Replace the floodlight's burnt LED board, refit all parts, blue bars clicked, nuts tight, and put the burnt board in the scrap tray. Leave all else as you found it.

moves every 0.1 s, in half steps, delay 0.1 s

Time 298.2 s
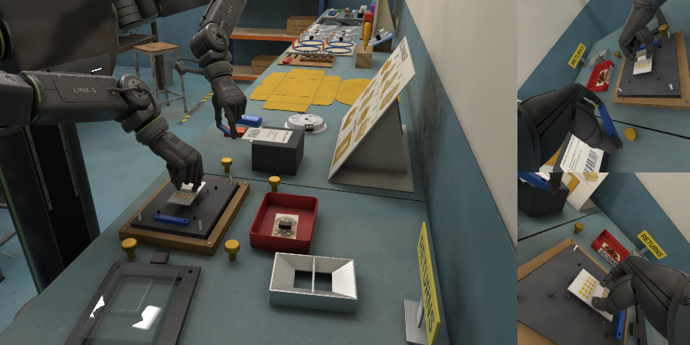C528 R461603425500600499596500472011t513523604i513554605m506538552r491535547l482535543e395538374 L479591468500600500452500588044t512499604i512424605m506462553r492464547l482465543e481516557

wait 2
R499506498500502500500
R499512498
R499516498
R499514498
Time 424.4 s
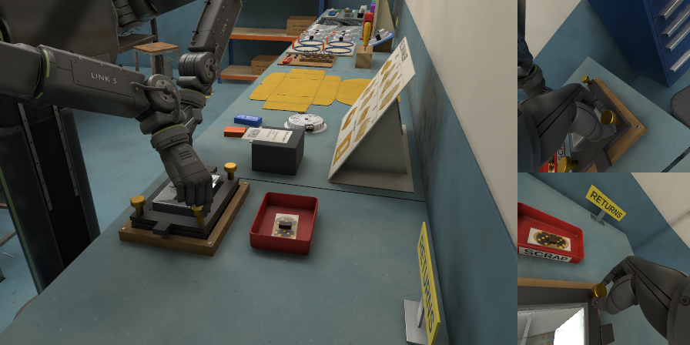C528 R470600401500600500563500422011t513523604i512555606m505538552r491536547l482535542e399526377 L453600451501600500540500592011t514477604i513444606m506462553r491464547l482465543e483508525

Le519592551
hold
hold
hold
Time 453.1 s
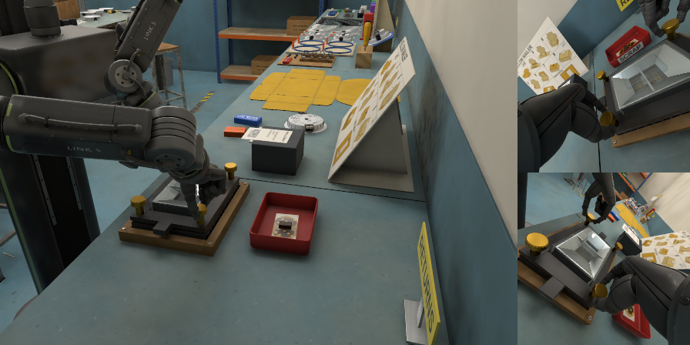C528 R470601401499600499545501589011t511523604i513557605m505537561r492534554l482533549e389542373 L453601451500600500402500519012t514478604i513445605m506464561r492466554l482467549e460507506

R499496506502638499500t503514496i502485496m500500497r500500498l501500498 L500498503498636501500m500500497r500500498l501500498
R499496506502620496500r500500498e488376549 L501498504497622500500r500500498
R497496505502602496500m500500497r500500498l500500498e515368574 L501498504497604500500t499486496m500500497r500500498l501500498
R495496504502588499500e524398569 L501498504497590500500r500500498l500500498e527526573
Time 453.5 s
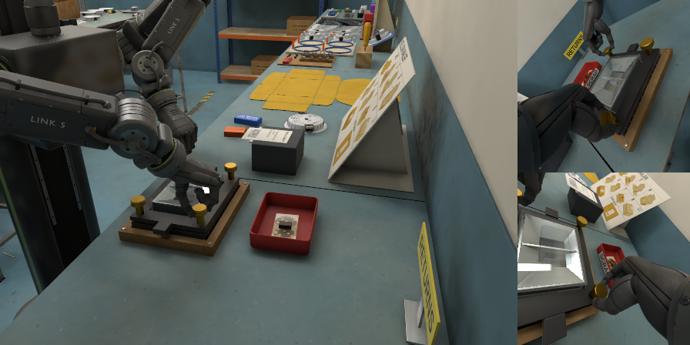C528 R471601401499600500594501534011t511522604i514555605m505537557r492534551l483533547e384524378 L453601451500600501441499581011t514477604i513445605m506464558r492467552l483467547e471512524

R497498503500580500500t505516495i501487496m500500498r500500498l500500498e523440549 L500498503498580501500e526530562
R497498503500574500500t506515496m500500498r500500498e518480522 L500498503500574500500i502514496m500500497r500500498l500500498e524532550
R500498503499570498500e515506503 L500500503500570500500
R500496503499570498500m500501498r500501498l500501499e516524492 L500500503500568500500
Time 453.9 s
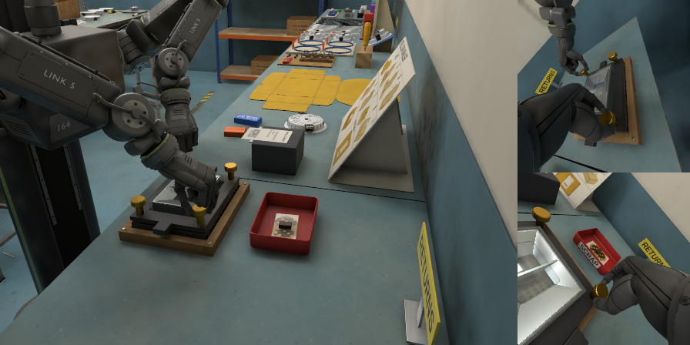C528 R470601401499600501600501494010t511524604i513557605m505537555r492534549l482533545e386517384 L453601451500600501479499598011t514477604i513444605m506464556r492467550l482467545e474515532

R500496503499570498500e522532489 L501498502498568501500m500499499r500499499l500499499e495494504
R498496501497576500500e531540490 L500498500497572500500e537562526
R500496503497580500500e540542495 L500498500498578501500e573632544
R500498503498586501500t503513496r499501499l500501499 L501500502498586501500e578660537
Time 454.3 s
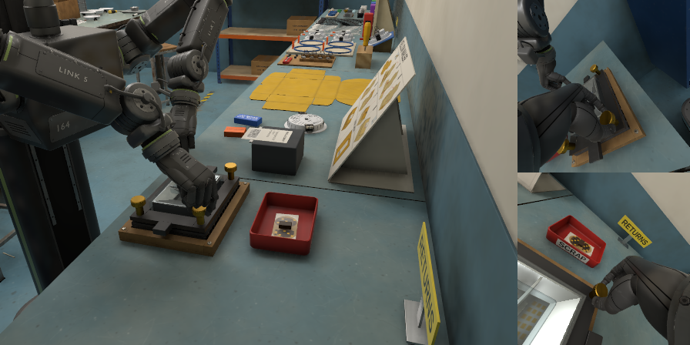C528 R470601401500600501589500455011t513524604i512557605m505538553r492535548l482534544e389521382 L453601451501600501519499598011t513477604i514444605m506463553r492466548l482466543e474516534

R501498502498600501500 L501500504500600503500r500499499l500499499
R498498501498618501500e586484575 L501498504500618503500
R500498503498622501500e589466600 L500498503500624503500
R500498503498614501500e579470598 L500498503500616503500
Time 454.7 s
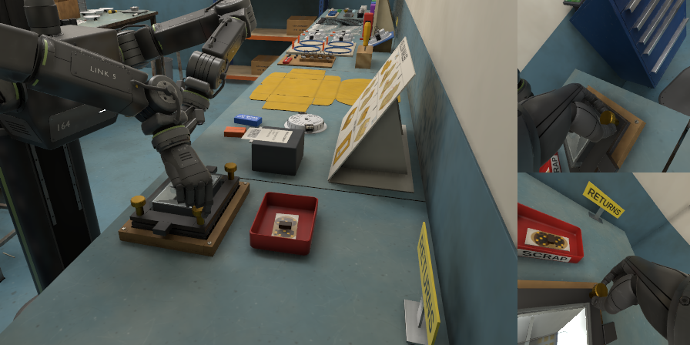C528 R470601401500600501552501415011t513524604i512557605m505538553r491536547l482535543e398524386 L453601451502600501567499574011t514476604i514443605m506463553r492465548l482465543e485540537

R500496503498582501500 L498498501500584503500t499489497r499499499
R498496501498548501500 L498498501
L498498501501518502500
Rt501513496r500501500
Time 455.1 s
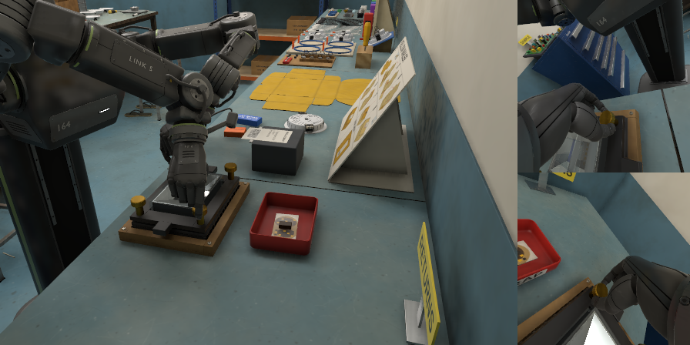C528 R470601401500600501501501400011t513524604i512557605m505538553r491536547l482535543e409520399 L454601451500600500596500528011t513476604i514443605m506463553r491464547l482465542e487548527

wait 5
R497496500
hold
hold
R498496501499494498500t501509498i502490498 L498498501500494500500t501492498i501510497
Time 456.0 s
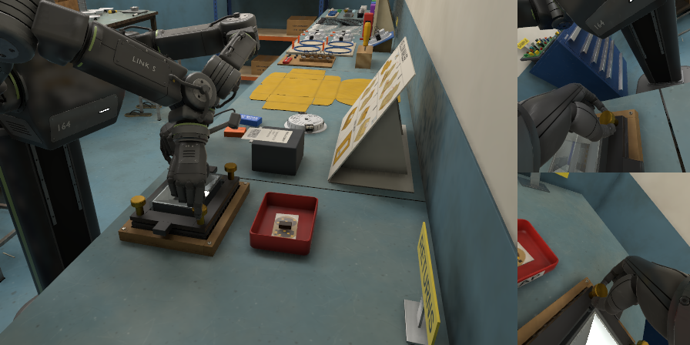C528 R470601401500600500500500400011t513523604i512556605m505538553r491536547l482535543e409520399 L454601451500600500596500527011t513476604i514443605m506463553r491464547l482465542e487548527

R497496503499482498500t500502500i500498500 L498498501500482500500t500498500i500503500
R497496503500452500500t500499500i500501500 L498498501500452500500t500501500i500499500
R498496501500422500500t500499500i500501500e455488465 L498498501500422497500t500501500i500499500e495470554
R498498501500392500500t499498500i500502500e432502434 L498500501500392497500t500502500i500498500e486442564
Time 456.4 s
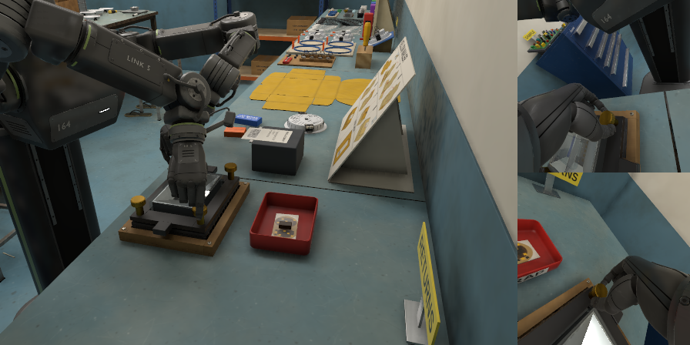C528 R470600401500600500515500401014t513522605i512558605m505538553r491536547l482535543e407520398 L454601451500600500591500542013t512477604i513441606m506463553r491464547l482465542e487547529

R497498503500374500500t500498500i500502500e415538401 L498500501499376498500t500503500i500498500
R496498501502378499500t500496500i500504500e411568390 L497498500498380501500t500506500i500496500m500500502r500500501l500500501e460384530
R496498498500392497500 L496496498497394503500m500500505r500501505l500502504
R497498497500406497500t500497500m500499503r500500501l500500501e431558430 L496496501498406501500r500501504l500501503e451390481
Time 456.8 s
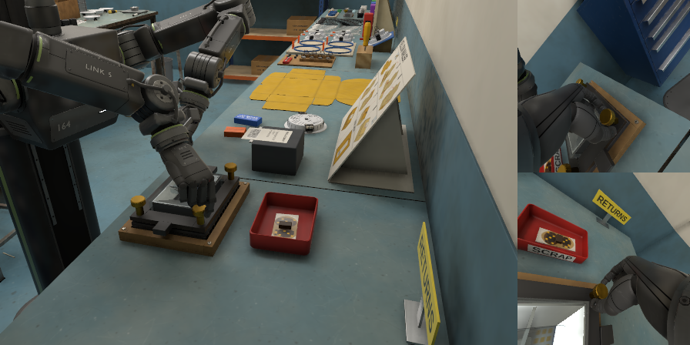C528 R470600401499600500578501438019t513518604i512562605m505538553r491536547l482535543e391526381 L454601451501600501538499592020t512482604i513437606m506463555r491465548l481465544e481529538

R497498500500404497500m500500505r500498505l500499503e437556443 L494498505500404503500i499500499m499500505l501501505e480456488
R498500501500396500500m500500505r500499503 L495498504500396503500t500501500m499500504r501502503e508512488
R499500498500386500500m500500505r500498505l501498504 L500498500497384500500i499501500m500501504l501501503
R502498499502380499500m500500504r500499504l500500503e469558469 L503494495496376498500r500501503l500501502
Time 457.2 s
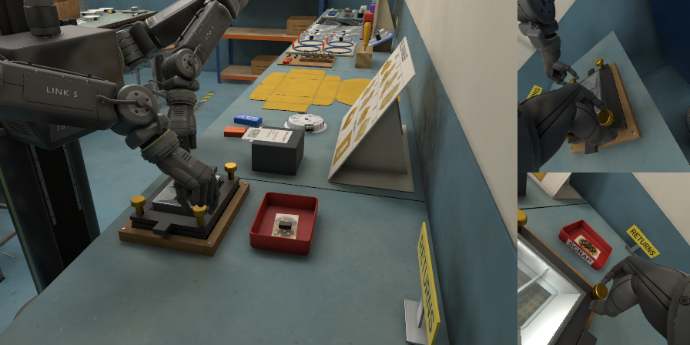C528 R470600401499600499599501483020t513517604i512562605m505537558r491535550l482534546e384532374 L453601452499600502490498599021t512484604i513437605m505463560r492467552l482467548e478523537

R500498497503376497500m500500504r500499504e486584470 L502494496496372498500m500500501l500500501e489484405
R500498497503370497500m500500502r500500502l500500501 L499498496499368498500l500500501e460452377
R499498498503362497500r500500501l500500501 L499498498499362498500r500499501e419416356
R498498501503356497500r500500501 L498498501500358497500e390404352
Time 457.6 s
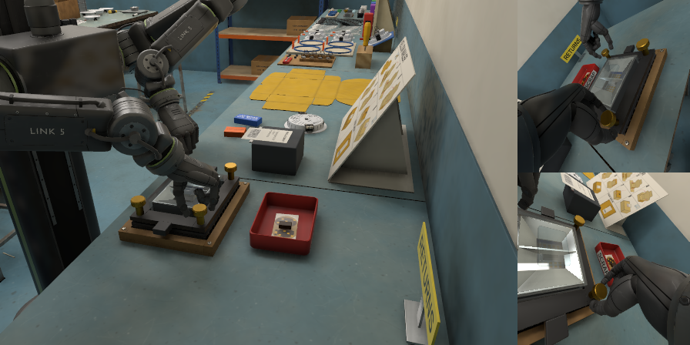C528 R470601401498600499585502552020t513517604i512563605m505537562r492534555l482534549e380543369 L453601451498600500426499567021t512484604i512437605m505463562r492467554l482467550e478522524

R498496504503358497500 L498498504500358497500e370410363
R499498506503374497500e593524542 L498498504500374497500e385438390
R501500507502394499500l501499501e589484551 L498498501502394499500e434482424
R499498506500428500500e567460546 L498498501502428499500e480510457
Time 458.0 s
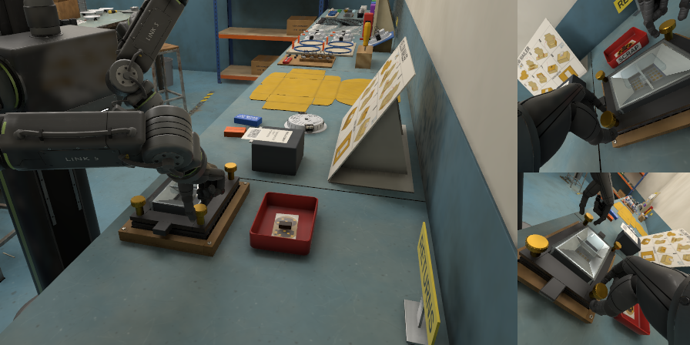C528 R470601401500600500517500599020t513517604i512563605m505537562r492534555l482534549e396552375 L453601451500600499401500489021t512484604i512437605m505463562r492466555l482467550e456507499

L500498503500460500500
R500496500499486498500 L500498503500484500500
hold
R498498501
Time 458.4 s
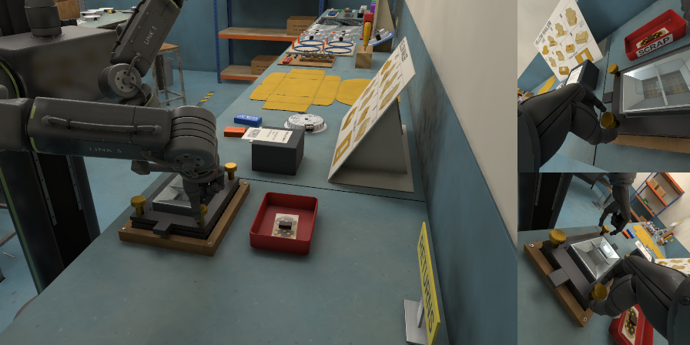C528 R470600401500600500500500600020t513517604i512563605m505537562r492534556l482533550e400548378 L454601451500600500404500472021t512484604i512437605m505463562r492466555l482467550e456509497

L498500501
hold
hold
R498500504
R499500506
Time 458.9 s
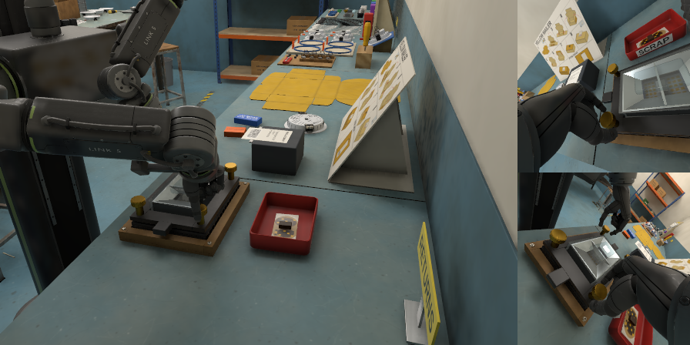C528 R470600401500600500500500600020t513517604i512563605m505537562r492534556l482533550e400548378 L453601451500600500404500472021t512484604i512437605m505463562r492466555l482467550e456509496

hold
hold
hold
R500500503500504500500t499501500i500498500 L500500503500504500500t500499500i500502500
R501500504500506500500t499505500i500494500 L500500503500508500500t500495500i500506500e493492501
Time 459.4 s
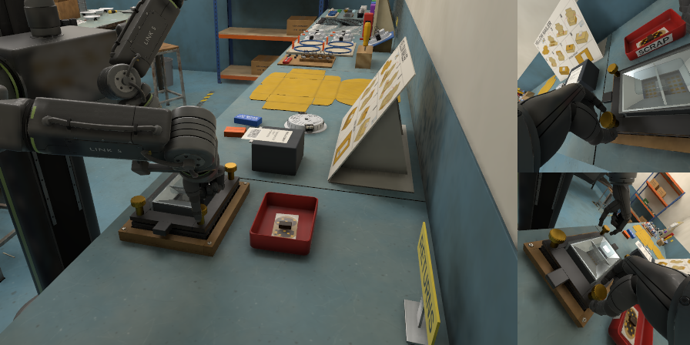C528 R470601401500600500500500600020t513517604i512563605m505537562r492534556l482533550e400548378 L453601451500600500404500472021t512484604i512437605m505463562r492466555l482467550e456509496

R501500504500506500500 Le492490499
R500498503t500505500i500494500 Lt500496500i500506500
R498498501500504500500t500499500i500494500 L500498503500504500500t500496500i500506500
R500498503500512500500t500499500i500494500 L501500502500512500500t500501500i500506500
